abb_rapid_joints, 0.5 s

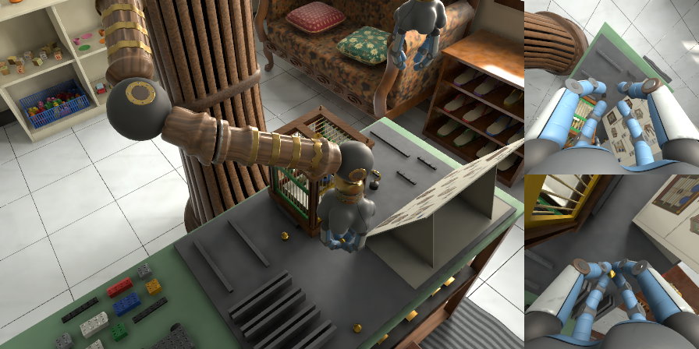R joints 29 69 -109 82 70 -69 64, 688 -94 122, 1 0 -100, 100 -7 1, 8, tips 0 -14 178, 13 1 178, 0 14 178, -14 0 178. L joints 84 72 -99 135 70 -96 -44, 459 363 340, 0 0 -100, 9 100 0, 36, tips 0 28 179, 28 0 179, 0 -28 179, -28 1 178. Torso joints 541. Base. Camera 1054 -528 973, -58 35 -73, 58 81 -7
T_ROB_R: MoveAbsJ [29.1,68.7,-108.8,82.2,69.6,-69.5,64.4], vmax, fine, tool0;
T_ROB_R: g_MoveTo 7.8;
T_ROB_R: Set_thumb [0.0,-13.6,177.6];
T_ROB_R: Set_index [13.4,0.6,178.0];
T_ROB_R: Set_middle [-0.3,13.8,177.9];
T_ROB_R: Set_ring [-14.0,0.3,177.9];
T_ROB_L: MoveAbsJ [84.1,72.1,-99.4,134.9,70.4,-95.9,-43.7], vmax, fine, tool0;
T_ROB_L: g_MoveTo 36.3;
T_ROB_L: Set_thumb [0.0,28.3,179.1];
T_ROB_L: Set_index [27.8,-0.1,178.8];
T_ROB_L: Set_middle [0.3,-27.7,178.7];
T_ROB_L: Set_ring [-27.7,0.5,178.2];
Set_torso [540.7];
Set_base [0.0,0.0,0.0];

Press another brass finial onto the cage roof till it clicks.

T_ROB_R: MoveAbsJ [24.2,73.6,-103.9,88.7,73.1,-76.3,71.1], vmax, fine, tool0;
T_ROB_R: g_MoveTo 0.0;
T_ROB_R: Set_thumb [0.0,20.4,150.2];
T_ROB_R: Set_index [-35.1,0.1,132.4];
T_ROB_R: Set_middle [-0.2,-33.9,132.8];
T_ROB_R: Set_ring [33.9,0.0,132.9];
T_ROB_L: MoveAbsJ [84.1,72.1,-99.4,135.0,70.3,-95.9,-43.6], vmax, fine, tool0;
T_ROB_L: g_MoveTo 35.7;
T_ROB_L: Set_index [27.7,-0.7,178.3];
T_ROB_L: Set_middle [0.9,-28.0,177.9];
T_ROB_L: Set_ring [-28.4,0.1,178.5];
Set_base [0.0,-0.1,0.0];
